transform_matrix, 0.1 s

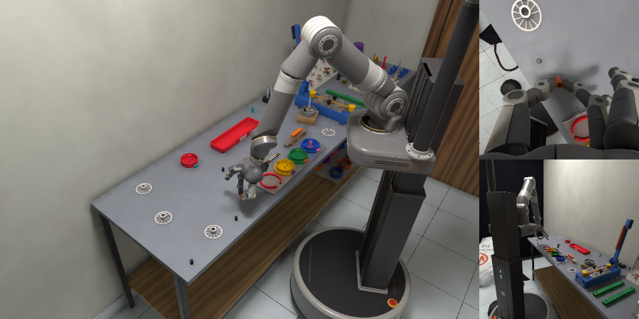R 543 193 893, 26 5 -96, 51 -86 10, 10, tips 0 -18 175, 30 98 175, 0 15 178, -30 102 174. Base. Camera 355 1282 1949, 14 -77 -62, -98 -18 0
matrix: 0.821 0.507 0.263 0.543 0.514 -0.857 0.047 0.193 0.249 0.096 -0.964 0.893; gripper: 0.010; thumb: 0.000 -0.018 0.175; index: 0.030 0.098 0.175; middle: 0.000 0.015 0.178; ring: -0.030 0.102 0.174
base: 0.000 0.000 0.000

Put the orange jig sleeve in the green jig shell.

matrix: 0.760 0.601 0.247 0.514 0.604 -0.794 0.074 0.140 0.241 0.093 -0.966 0.892; gripper: 0.000; thumb: 0.000 -0.009 0.172; index: 0.030 0.094 0.176; middle: 0.000 0.000 0.172; ring: -0.030 0.108 0.170
